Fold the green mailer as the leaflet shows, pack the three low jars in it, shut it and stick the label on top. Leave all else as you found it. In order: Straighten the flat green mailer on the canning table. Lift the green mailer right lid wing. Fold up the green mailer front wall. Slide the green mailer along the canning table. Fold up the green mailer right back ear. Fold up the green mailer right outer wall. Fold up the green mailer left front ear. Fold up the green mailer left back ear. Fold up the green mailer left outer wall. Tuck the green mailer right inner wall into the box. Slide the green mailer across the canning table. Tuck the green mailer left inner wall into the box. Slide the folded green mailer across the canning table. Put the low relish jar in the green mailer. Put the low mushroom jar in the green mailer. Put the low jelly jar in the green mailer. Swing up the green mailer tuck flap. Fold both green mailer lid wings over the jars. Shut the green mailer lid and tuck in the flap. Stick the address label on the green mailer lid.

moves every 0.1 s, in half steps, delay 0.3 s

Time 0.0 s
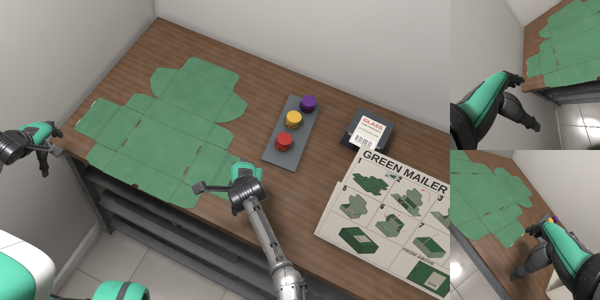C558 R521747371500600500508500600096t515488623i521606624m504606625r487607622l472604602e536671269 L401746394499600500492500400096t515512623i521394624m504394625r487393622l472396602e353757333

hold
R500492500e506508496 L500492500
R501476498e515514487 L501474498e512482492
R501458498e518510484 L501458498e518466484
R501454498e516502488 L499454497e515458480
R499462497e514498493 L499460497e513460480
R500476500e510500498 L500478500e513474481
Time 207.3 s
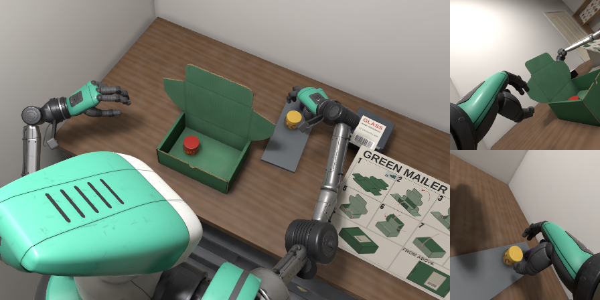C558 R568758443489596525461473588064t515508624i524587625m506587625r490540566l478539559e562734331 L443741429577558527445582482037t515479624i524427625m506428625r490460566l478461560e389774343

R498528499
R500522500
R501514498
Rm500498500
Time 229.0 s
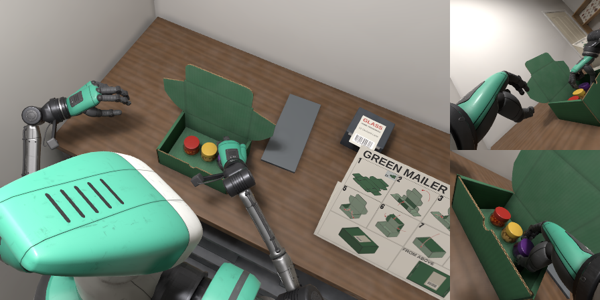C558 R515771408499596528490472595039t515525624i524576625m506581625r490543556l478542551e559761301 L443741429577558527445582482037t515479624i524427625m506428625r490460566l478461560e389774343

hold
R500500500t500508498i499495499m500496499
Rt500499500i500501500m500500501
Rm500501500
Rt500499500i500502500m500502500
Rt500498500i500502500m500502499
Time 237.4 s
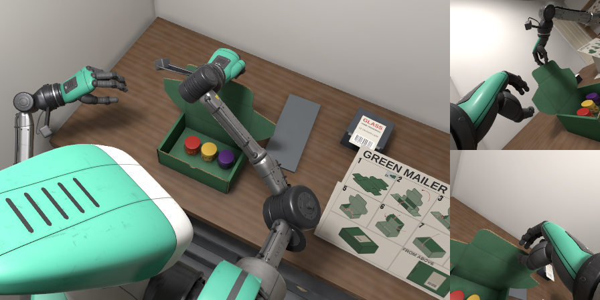C558 R511705429516594531542465584016t515529624i524561625m506559625r490540566l478539559e547710341 L443727429578557527446582482037t515479624i524427625m506428625r490460566l478461560e390759342

R502510501t500504500i500494500m500495500
R502506501t500504501i500495500
R501502498t500504500
R499502497503500499500t500504499i499497499m500497499
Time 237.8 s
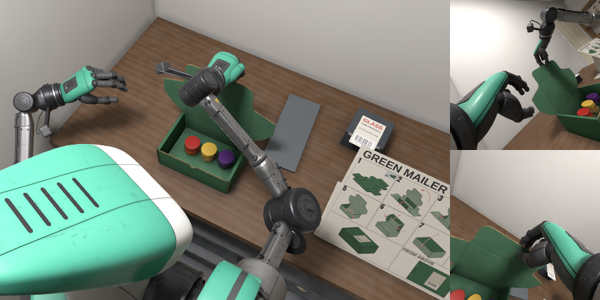C558 R511708430516594531542465584004t515534624i524554626m506552626r490540566l478539559e548712340 L443727429578557527446582482037t515479624i524427625m506428625r490460566l478461560e390759342

R496502494511500494500t501513495i498493497m500492496r500500498l501500498
R495502491517498490500t502521491i497488495m499488493r500500497
R495504491524498486500t503524489i497488494m499488492l501501497
R496504489529500484500t503524490i496487495m498487493r500500497
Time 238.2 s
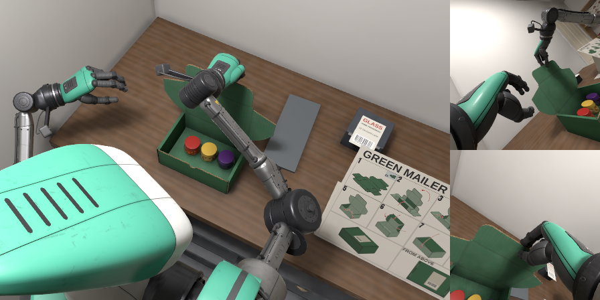C558 R511708429516593533542463583000t515536625i524551626m506551626r490540566l478539559e548712339 L443727429578557527446582482037t515479624i524427625m506428625r490460566l478461560e390759342

R492506488531500485500r500500497l501500498
R493506486531500485500l500500498
R493510486531500483500i496486494r500500497l500500498
R491512485531500483500
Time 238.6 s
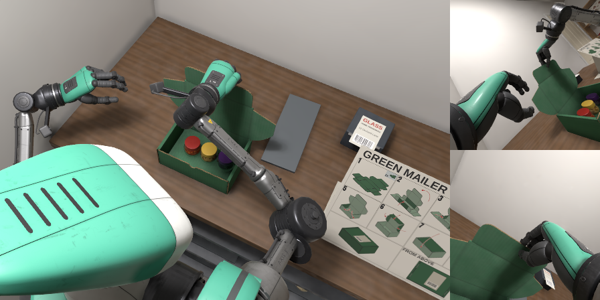C558 R510708428526581552536442573000t515537624i523551626m505550625r490540562l479540556e552717335 L443727429578557527446582482037t515479624i524427625m506428625r490460566l478461560e390759342

R492514483531500483500i497484493r500501497l500501498
R494516484531500483500
R494520484531500485500
R494522484531500485500r500501498l500501498
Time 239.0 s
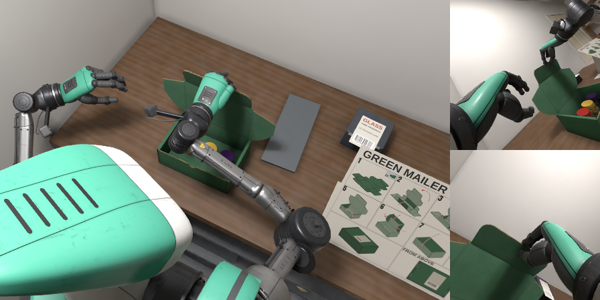C558 R508709424534564569529423557000t514537624i518552626m506550626r490540559l478541553e554721331 L443727429578557527446582482037t515479624i524427625m506428625r490460566l478461560e390759342

R494526484531500483500
R494528484531500483500
R494530484528500486500t503524490r500502499e501512492
R495530487525500487500
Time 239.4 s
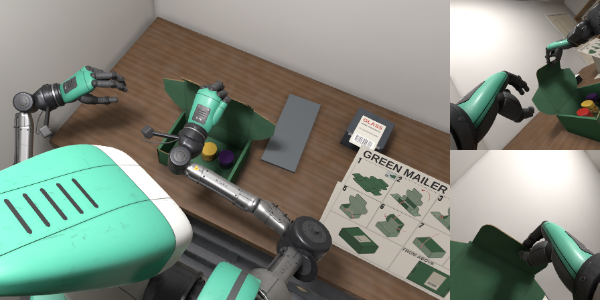C558 R507711421539546580521411541000t514537624i517550625m506550626r490541557l478542551e555724328 L443727429578557527446582482037t515479624i524427625m506428625r490460566l478461560e390759342

R496532489519500491500
R495534491514500493500
R497536492509500495500
R496536494506502496500
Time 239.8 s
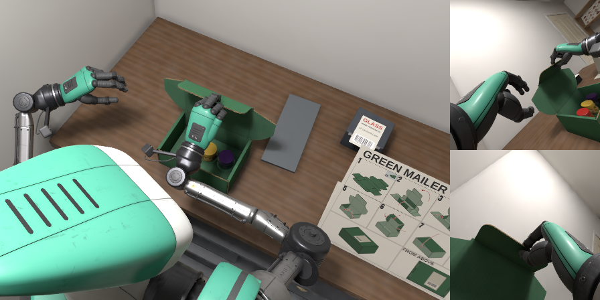C558 R505716418543523587511403521000t514538624i517550625m506550626r490543555l478542551e555728325 L443727429578557527446582482037t515479624i524427625m506428625r490460566l478461560e390759343

R499524497
Rt501524490i502486494
hold
Ri501487495m499488493
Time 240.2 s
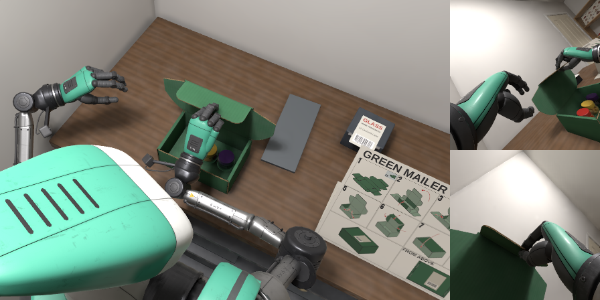C558 R504721416544517588508401515000t514537624i517549625m506549625r490543555l478542551e554731324 L443727429578557527446582482037t515479624i524427625m506428625r490460566l478461560e390759343

R501506503t500519493i499492497m499491495
R499512502t500507498i499497499m499497499
R499518502t499500500i499502500m500501500
R499522502t500500499i498502500m501502500
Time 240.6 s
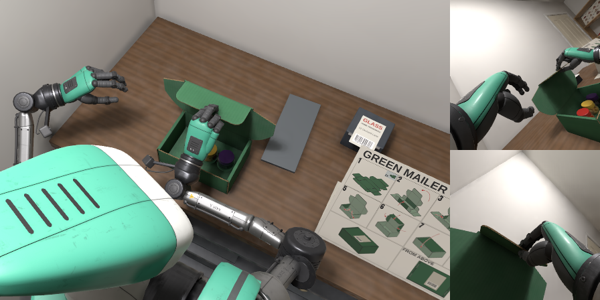C558 R504722416544517588508401515000t515537624i523549625m507549625r490543555l478542551e554731324 L443727429578557527446582482037t515479624i524427625m506428625r490460566l478461560e390759343

R497524501t500499499i498503500m500502500
R497526501497500501500t500499499i500505501m500502500e496502500
R499528502t500496500i499508500m500507500r500499501l500499501
R501528503495500502500t501490500i500512498m500516500r500499502
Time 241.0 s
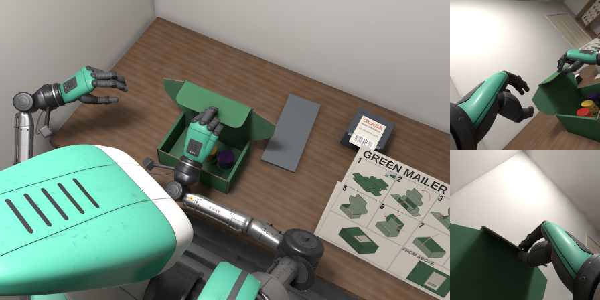C558 R504725416544517588508401515002t514534624i522550626m506551625r490543555l478542551e553732323 L443727429578557527446582482037t515479624i524427625m506428625r490460566l478461560e390759343

R500530504494500504500t501487500i501520496m500517498r500498506l500499504
R503530508492500503500t500492500i502520497m501518498r500499504l501497505
R505528509492500503500t500499500i502515497m501512498r500497505l501498506
R506524511492500503500i502508498m501505499r500498504
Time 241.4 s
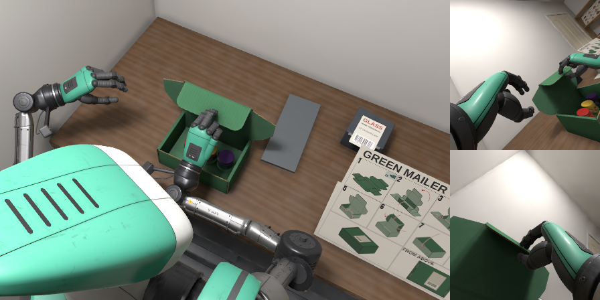C558 R504730416544519588509402517021t515527624i521563626m506563625r490542557l478541552e552733323 L443727429578557527446582482037t515479624i524427625m506428625r490460566l478461560e390759342

R504520511494500504500i502501499m501498500l500501503
R502510505i502500501m501494501r500500502l500500502
R500498500i500491503m501490501
R495484491i499490503m500488500r500501501
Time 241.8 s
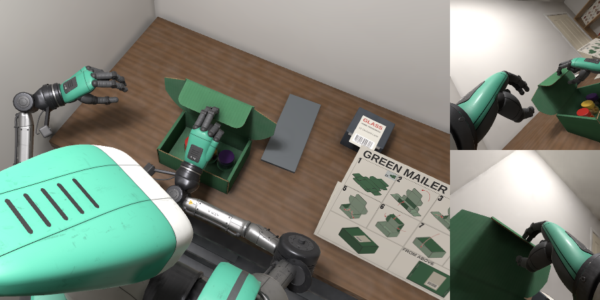C558 R504735417543524587511403521044t515523624i523581622m506582624r490539563l478539558e552735322 L443727429578557527446582482037t515479624i524427625m506428625r490460566l478461560e390759342

R492474483i499491502m500488499r500501501e507490503
R488466477i500494501m499490499
R486460472495500502500i500495500m499492499
R484456467489500504500
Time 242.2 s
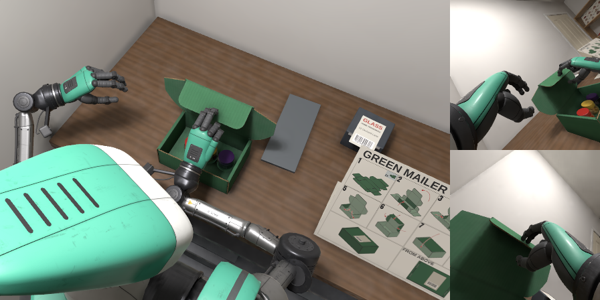C558 R503733415543525587512403522034t515523624i524573625m507573625r490540565l478539560e552734322 L443727429578557527446582482037t515479624i524427625m506428625r490460566l478461560e390759342

R480452461487500505500i500499500
R476450455485502509500i500501500
R475452452483502508500m501500500e493496510
R485468469489500506500m500503501
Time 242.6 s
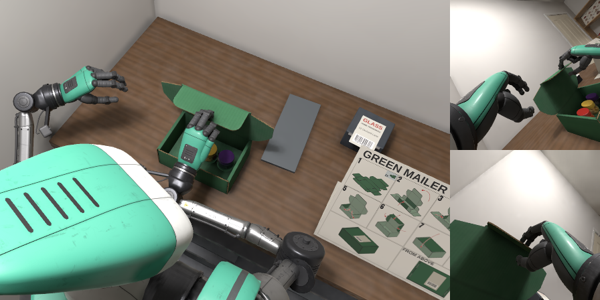C558 R500724408542532585514405529029t515524624i524568625m506566625r490540566l478539560e554733322 L443727429578557527446582482037t515479624i524427625m506428625r490460566l478461560e390759342

Ri500501500m500504501
R500500500
Rm500502500
R502498501499500502500t500498500i500503500m500504500 L502500501496500500500
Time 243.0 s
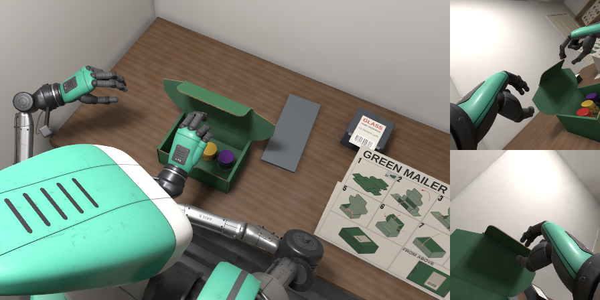C558 R496718401540541582518409537030t515524624i524569626m506567625r490540566l478539560e553732323 L443727429578557527446582482037t515479624i524427625m506428625r490460566l478461560e390759342

R519484502488498517500m500503500 L511500514478500501500
R540470504475496533500t500498500i500502500 L525500528460500502500
R550464505471494540500 L533502534451502502500
R555466505472492543500 L534502537447502501500
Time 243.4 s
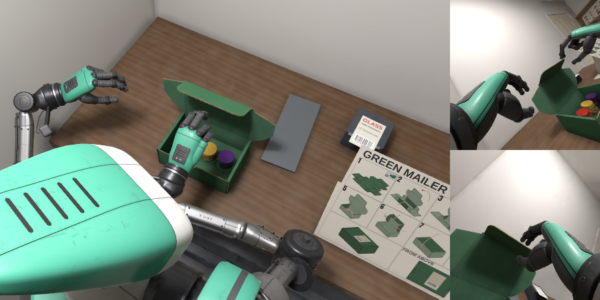C558 R497718401539543581520410538033t515523624i524571626m506571625r490540566l478539560e553733323 L443727429578558525446582479037t515479624i524427625m506428625r490460566l478461560e389759343

R559470504474490543500 L532502536447500501500
R562474503477488542500e538488464 L530502535449500502500
R564484504481486544500 L530502535449500502500
R567494506482484545500 L531504538449500502500
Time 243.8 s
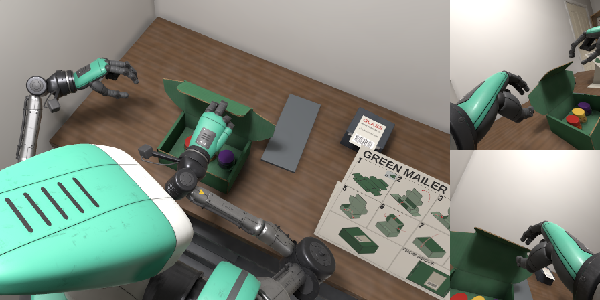C558 R509711402515570570544432559036t515522624i524573626m506572625r490540566l478539560e559732317 L451728437577563498445566449037t515479624i524427625m506428625r490460566l478461560e385753356

R569504507484484546500 L531504538449500502500
R568512508488482547500 L530504535449502502500
R568520510491480546500 L531504533449502502500
R569526513492480547500 L533506534449500502500
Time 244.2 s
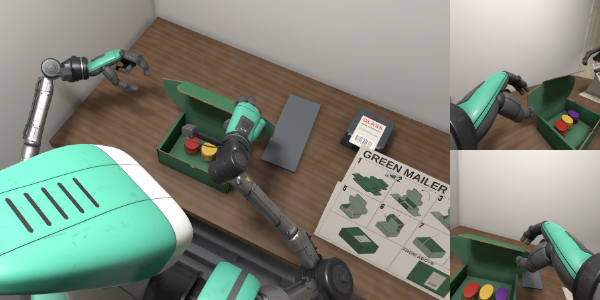C558 R521710403483579559554458573036t515522624i524573626m506572625r490540566l478539560e567731305 L457729444577559474444541428037t515479624i524427625m506428625r490460566l478461560e386747368

R569532517497478547500 L535510531449500502500
R568536519499478548500 L533510525454500501500
R567542521500478546500 L521506516471500502500
R567546521500476544500
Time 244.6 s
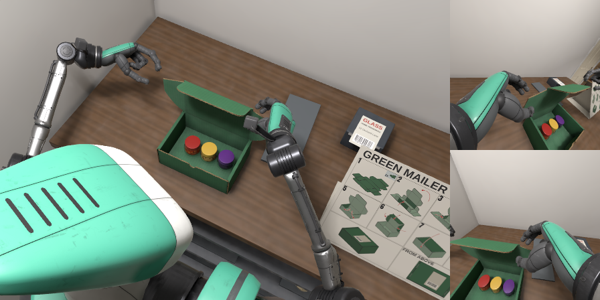C558 R535715406448571548552481583036t515522624i524573626m506572625r490540566l478539560e571731292 L464730450576545453443511418037t515479624i524427625m506428625r490460566l478461560e391741378

R564550517500474544500
R557550514502476540500
R534532508502484525500
R509512504500494509500
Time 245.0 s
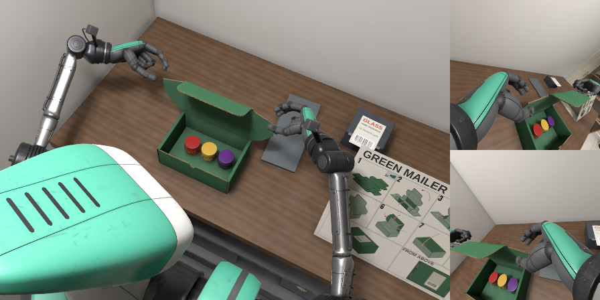C558 R548724410420549535538497592036t515521624i524573626m506572625r490540566l478539560e570734291 L467731452576539447443499418037t515479624i524427625m506428625r490460566l478461560e394739381

hold
hold
hold
hold
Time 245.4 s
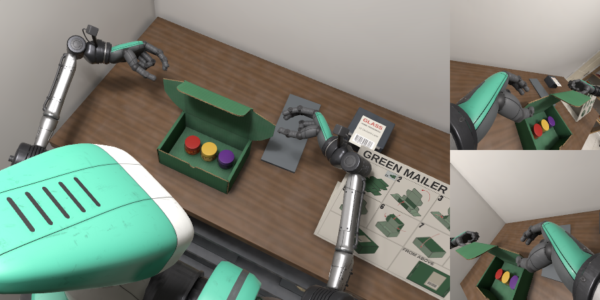C558 R552728412413539529532500595036t515522624i524573626m506572625r490540566l478539560e567736295 L467731452576539448443499418037t515479624i524427625m506428625r490460566l478461560e394739381

R490504502t500505500i500494500m500495500 L509504495t500495500i500505500m500505500
R480508506 L516508488
R474510508i500494500m500495500 L520510485t500495500i500505500m500505500
R474508508t500504500i500494500m500495500 L518510484t500496500i500505500m500505500
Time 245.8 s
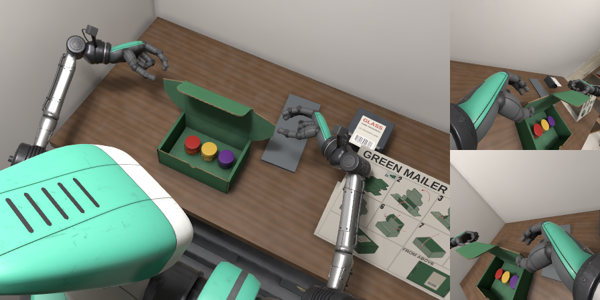C558 R552728412413539529532500595036t515522624i524572626m506572625r490540566l478539560e567736295 L467731452576539448443500418036t515479624i524427625m506428625r490460566l478461560e394739381

R475510507i500494500m500495500 L520512485t500496500i500505500m500505500
R475510507t500504500i500494500m500495500 L520510485t500496500i500505500m500505500
R477510507t500504500i500494500m500495500 L519508487t500496500i500505500m500505500
R480508506t500504500i500494500m500495500 L516508488t500496500i500505500m500505500
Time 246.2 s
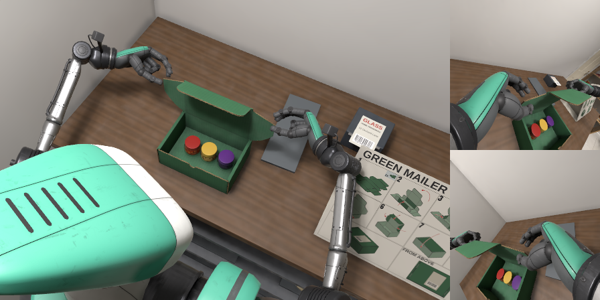C558 R546730413413539529532500595021t515528624i524563626m506564625r490540566l478539560e566738295 L471734449576539448443500418022t515472624i524435625m506436625r490460566l478461560e394742379

R485506504t500504500i500494500m500495500 L510506491t500496500i500505500m500505500
R492504503t500504500i500493500m500495500 L507504494t500496500i500505500m500505500
Rt500504500m500495500 Lt500495500i500506500m500505500
Rt500504500m500495500 Lt500495500i500506500m500505500
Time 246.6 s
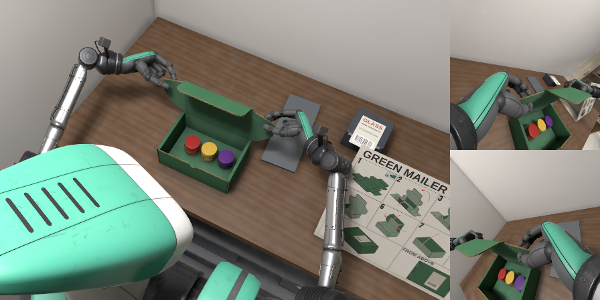C558 R542732415413539529532500595011t515532624i524557626m506559625r490540566l478539560e564739296 L475735446576539448443500418012t515468624i524441625m506441625r490460566l478461560e395743378

Rt500505500m500495500 Lt499495500m500505500
Rt500503499i499495499m500499499 Lt499495500i499500500m500501500
Rt500507498i498493498m500498498r500501498l501501498 Lt500496499i499503499m500502499l500500499
R498500499t501511496i498492497m500497497r500500497 Lt501492497i499506498m500504498r500499498l501500498
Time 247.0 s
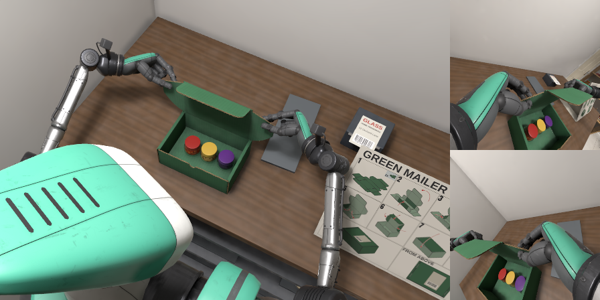C558 R541732415413539529532500595001t515536625i524552626m506552626r490540566l478539560e564739296 L475736446576539448443500418001t515463625i524447626m506447626r490460566l478461560e395744377

Rl501501497 L501500498500498500500t501489495i498508497m500506496r500500497l501500497
R497500497500504500500t501513496m499496499r500500497 L500500496498494499500i498507497
R494498493497514501500m499497499r500500497l500500498 L497500492497486501500t501487496i498507498m499506497r500500497l501500497
R492498488497522501500t501512496l500500498 L495500487497478503500r500500497
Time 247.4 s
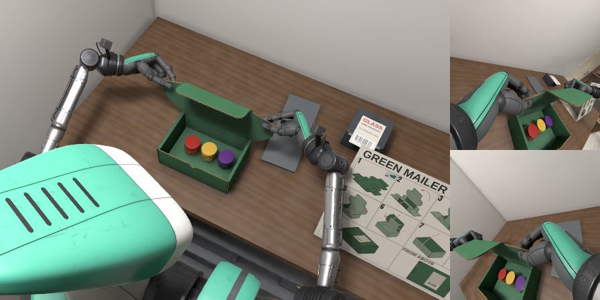C558 R541732415413539529532500595000t515536624i524549625m507551624r490540563l479540557e564739296 L475736446576539448444500417000t515462624i524448626m507448625r490460564l479461558e395744377

R488500484497528501500r500500497l500500498 L495500482497472503500l501499498
R486500483497530503500 L495502481495468502500t502488496m499507497r500499497l500500498e478526451
R481498483497532503500r500501497l500501498 L496502479495466502500
R478498486497532503500 L501502478495466502500i499505498r500499497l500500498
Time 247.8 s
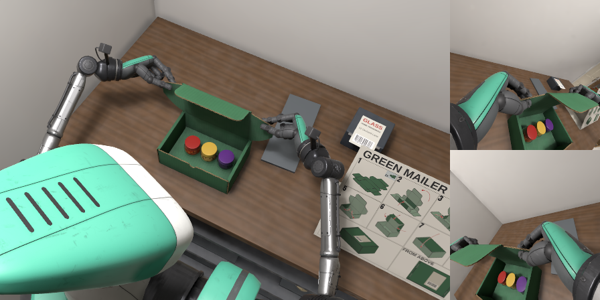C558 R540732413418540541546503589000t514536624i524548625m506551624r491540560l479540555e565740289 L475736444582539459457497410000t514461624i524449626m506447625r490460561l479461555e391747371

R474498489496534505500 L503502477493466501500
R473498492496534505500t504512497m500495498r499501499l500501498 L507504475494466499500
R470498493496534505500 L509504474494466499500t504488496r500499498l500499499
R469498495498532504500 L512504473494468499500
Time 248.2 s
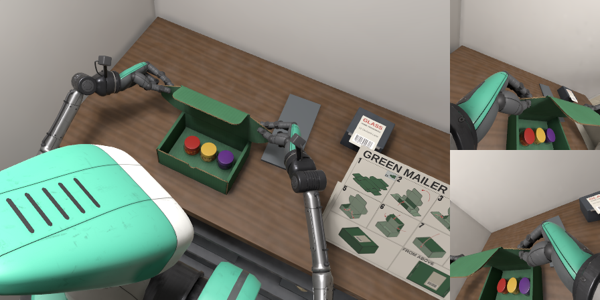C558 R538733410430540559567507574000t513537624i524548625m506552625r491541557l479541553e563743283 L474736441590540480481494402000t514461624i524450626m506446626r490459558l479460553e386752360

R469500497498534504500t506511496m500494497r500501499 L516504474494468499500
R470500500498534505500e438538523 L517504477492466499500i498507497m500508496r500498499l500499499
R469500502498534505500e438532527 L516506479492466499500
R468502503498534505500e435530533 L518506479491468500500
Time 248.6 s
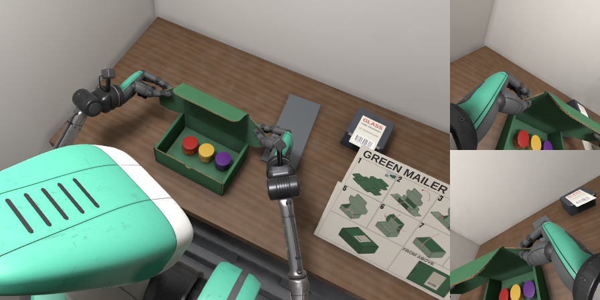C558 R536732409446539575583510555000t513538624i524549625m506553625r490542556l478542551e551752284 L474736437592539502507491401000t515462624i524447626m506447625r490458556l478459552e389757351

R467500505498534505500e434526536 L522506479492468499500
R470500509498534505500e437518540 L522506479492468499500e551514468
R472498509498532505500t506512496r500501500e454508541 L524506480492468499500e537508481
R473498508498532504500e474500543 L526508481494470499500e530504491
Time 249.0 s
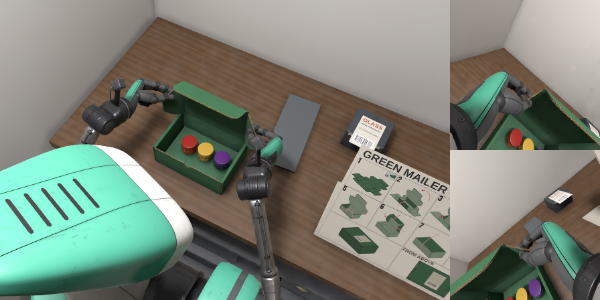C558 R532733408466539585594514531000t514537624i524549625m507551624r490542556l478542551e539758288 L476735435589539525532486406001t516462625i524447626m506446625r490457556l478458551e400762342

R468500508498528504500e485496544 L527508479494474499500e523504497
R466502507498522504500e479498539 L528510477495480498500e514502502
R466506503498514504500e475502522 L524516476495488498500e503500499
R467510496499506502500i497491497 L517520471494496499500e489500495
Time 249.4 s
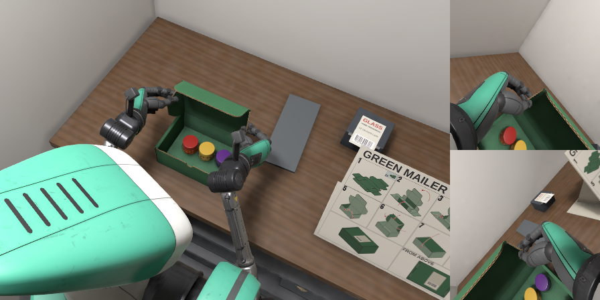C558 R529733409484539591598517510000t515536624i525550626m507551624r490543556l478542551e533759294 L478735433582539543552484416002t516462625i525446626m506445626r490457556l478458551e406763339

R468516488 L512526468496502500500e472498494
R472520483 L506530467t499487495e465498485
R475524482 L502532470496506500500e469498476
R477526483 L503534473e475498473
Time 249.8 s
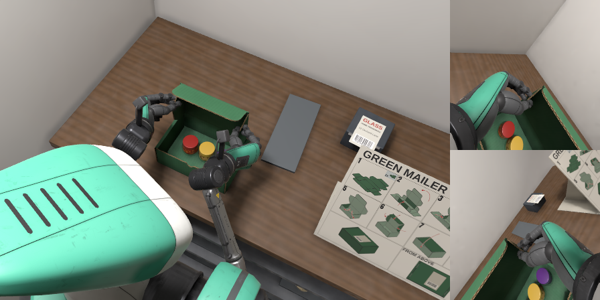C558 R525734407495538592598519498003t517535624i526552626m507554625r490543556l478542551e529759298 L479736428577538552561482423005t518463625i526444627m507443627r490457556l478458551e406763338

R479528484 L503536473t499485495m499511495e474496471
R480530487 L501536474e474496471
R481532487 L502538477m499509496e475494473
R484534486 L500538480
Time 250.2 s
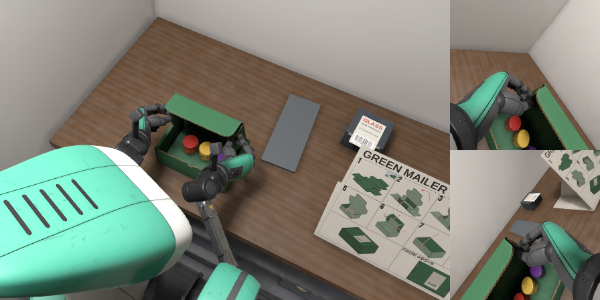C558 R521738401495538592598519498003t517535624i526553627m507553625r490543556l478542551e528761291 L476741422577538552561482423006t517464625i526443627m506444627r490457556l478458551e399763332

R488534488497492503500 L499538482497508501500
R490536489497490503500 L499540487497510501500
R493538490497488501500t502514496i495488496m499495498 L498540490497514501500
R495538491497484501500 L497540492497516503500t502485495i496513496m500507497
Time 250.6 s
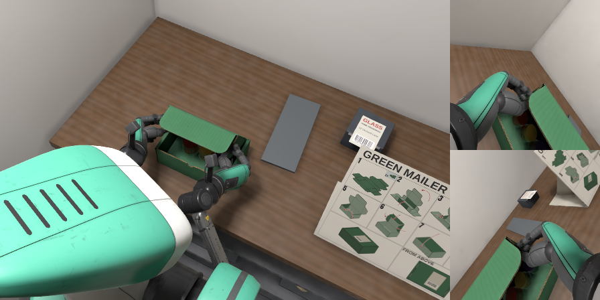C558 R519743397494538592598519499003t517534625i526553627m507552625r490543556l478542551e528762286 L474746418577538551561481423005t516464625i526443627m506445626r490457556l478458551e395762327

R495538491497484501500 L495538491497516503500
R495536491497484501500m499497499e529490469 L496536494497516501500
R495526496 L500526496
hold
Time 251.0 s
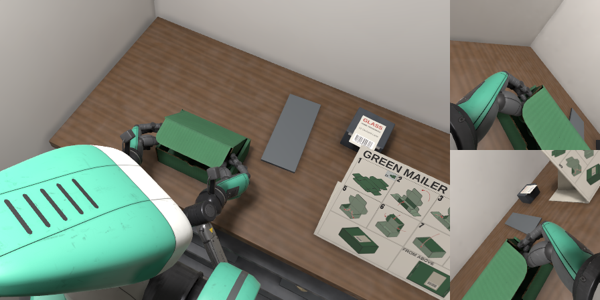C558 R518750394487538592598519506003t516533625i525552626m506551624r490543556l478542551e531761278 L473753415580538545555481418005t515465625i525444627m506446626r490457556l478458551e387759323

R497506503 Lt504484495m500505498
hold
Rt503512496i498493497m500499499
Rt501504499i499498499
Rt500499500i500501500m500501500
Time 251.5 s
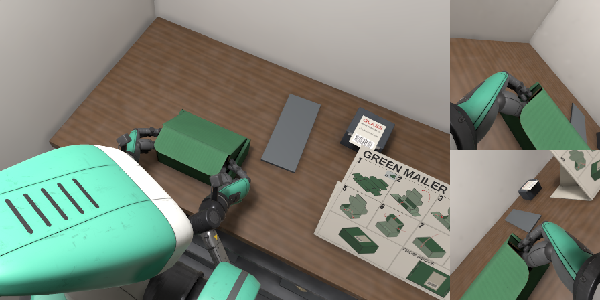C558 R518753393483538591598519511003t516532625i525551626m506550624r490543556l478542551e535760274 L472757414583538541551481416005t516465625i525444627m507446626r490457556l478458551e382757321

Rt500499500i500502501m500502501
Rt500499500i500505502m500503501
Rt500499499i500504500m500503500
Rt500496499i499504499m500508500r500499501l500499501
R498502504498498499500t500490499i499515498m500513500r500500503l500500503
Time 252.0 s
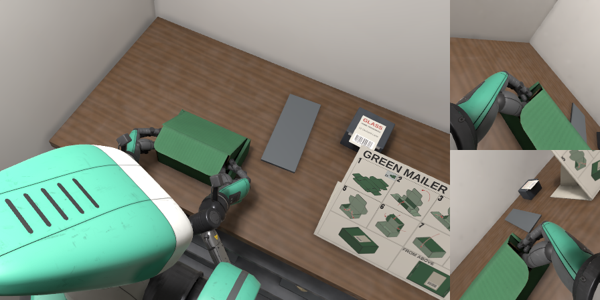C558 R518753393482538591597520511007t516530625i525553627m506552625r490543556l478542551e535760274 L472757414583539541551481416005t516465625i525444627m507446626r490457556l478458551e382757321

R499502502t499484499i499520498m500517501r500498506l501498505
Rt499480499i498520497m500517501r500499503l500499503 Lt504483495m499505498
Rt500484498i499512499r500497504l501498505
Rt500489499i500503501r500498504
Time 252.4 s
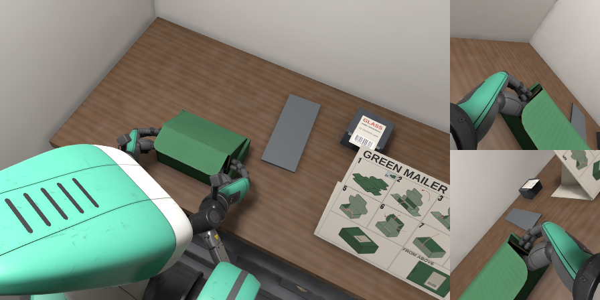C558 R518753393481539590597519512030t515521624i524568625m506565625r490542559l478541554e535760274 L472757414583538541551481416004t516465625i525445627m507446626r490457556l478458551e382757322

Rt500495499i501499502m501502500
R501498498t500499500i501497501
R503496493500496500500t500503500r500501501l500500501
R506492481500490500500t501505501r500501501
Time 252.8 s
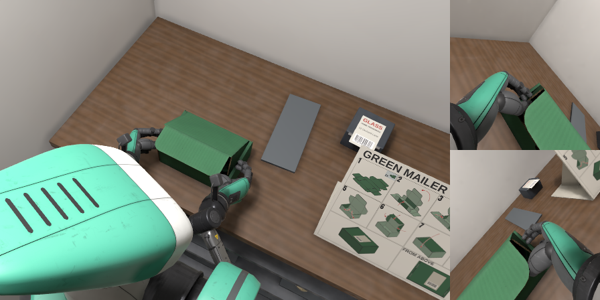C558 R518754393481539590597519512056t515506623i523578625m506576626r490539564l479539558e535760274 L472757414583539541550481416004t517464625i525445627m507446626r490457556l478458551e382757322

R510486472500482500500t500506501
R515482472500476500500t500506501
R516484474499470502500t500507501
R517486477499466502500t500506500
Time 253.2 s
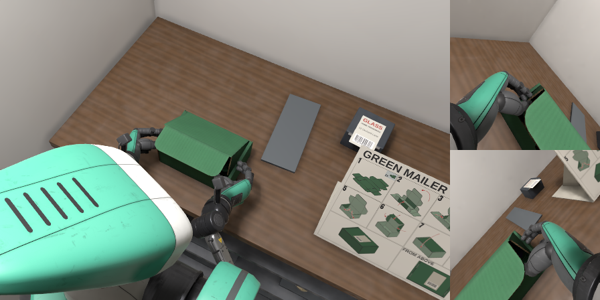C558 R519752390475539589596519519052t515510624i524576625m507576626r490540566l479539560e540757269 L472757414583539541550481416004t517464625i525445627m507446626r490457556l478458551e382757322

R520486480500464500500t500504500
R521486483500464500500e584418467
R519484487500464500500e579410474
R516478494506468496500e562420484
